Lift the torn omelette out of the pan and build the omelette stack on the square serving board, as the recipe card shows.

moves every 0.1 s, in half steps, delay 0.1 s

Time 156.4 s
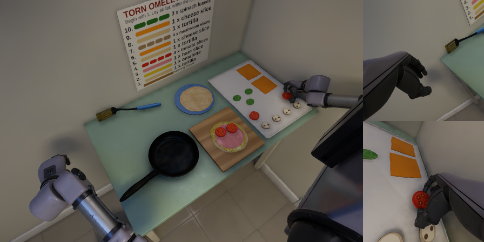C555 R641718435494600499504501600027t515517609i524575610m505543573r489540565l473538558e677628348 L400682320481595526545532416032t515477625i523430625m505430626r487430622l467429609e486652245

R500472500
R500484500l500500501
hold
hold
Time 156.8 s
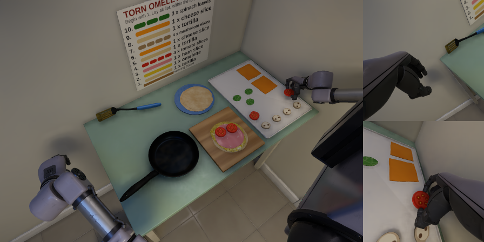C555 R641712435494600499503501600027t515517609i524575610m505543573r489540565l473538558e680620352 L400682320482595526545532416032t515477625i523430625m505430626r487430622l467429609e486652245

hold
R483498486499492498500
R464494472499482498500
R446490460500472500500
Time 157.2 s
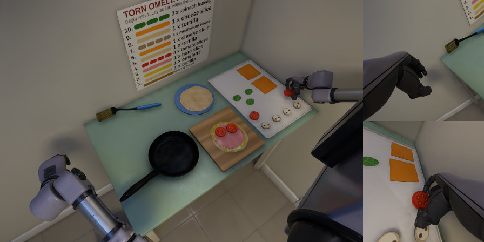C555 R640712434495600499501501600027t515517609i524575610m505543573r489540565l473538559e680620352 L400682320481595526545532416032t515477625i523430625m505430626r487430622l467429609e486652245

R436488451500466500500
R431488445502464499500
R429488445502462499500
R429490445500462500500
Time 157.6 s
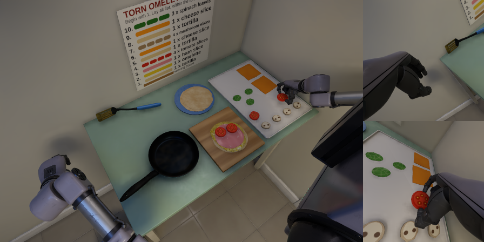C555 R627710425496600499479501598027t515517609i524575610m505543573r489540565l473538559e682619350 L400682320481595526545532416032t515477625i523430625m505430626r487430622l467429609e486652245

R431490449500464500500
R430492447500464500500
R429496445500462500500
R429500445501462502500
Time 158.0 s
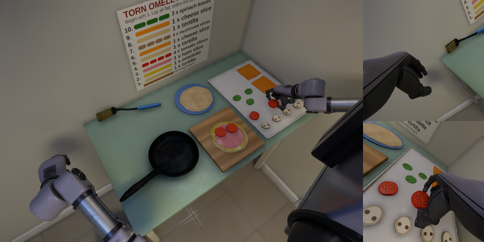C555 R612708413497600498453500588027t515517609i524575610m505543573r489540565l473538559e681624344 L400682320481595526545532416032t515477625i523430625m505430626r487430622l467429609e486652245

R432500447500464500500
R432500447500464500500
R429500445500462500500
R429502445502462499500
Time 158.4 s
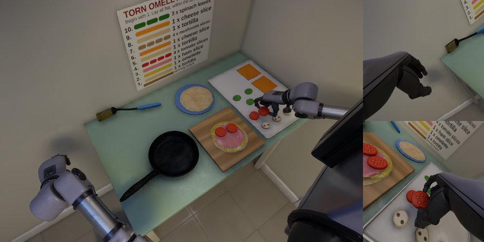C555 R597708402498600498431500572027t515517609i524575610m505543573r489540565l473538559e675636335 L400682320481595526545532416032t515477625i523430625m505430626r487430622l467429609e486652245

R430500447502462499500t500499499i500501500m500500501r500500501l500499501
R429500445500462500500t500497499i500503500
R443500457500470500500m500500501
R472502479500484500500t500499500i500501500
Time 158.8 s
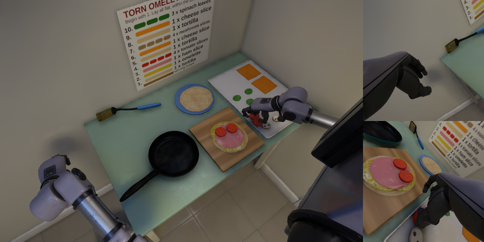C555 R582708390499600499414499551027t516517608i524576609m505543574r489540566l473537560e663649325 L400682320481595526545532416032t515477625i523430625m505430626r487430622l467429609e486652245

R496500495
hold
hold
R520500507498506501500
